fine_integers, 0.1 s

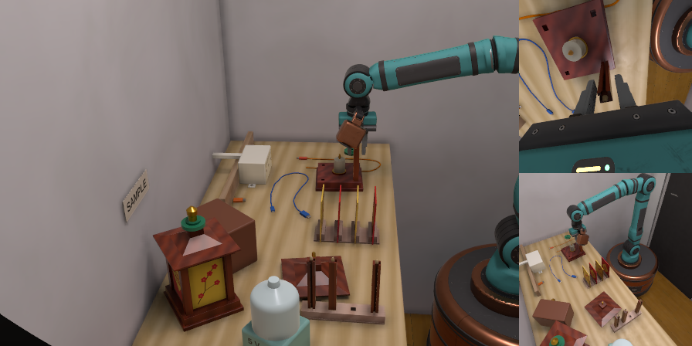R 556 -157 934, 0 0 -100, -98 21 0, 32. Camera 984 1448 1723, -7 -88 -46, -99 10 -5
55591,-15656,93437,19753,-24421,-12,3205

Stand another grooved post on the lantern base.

55626,-15626,95431,19752,-24416,4,3205
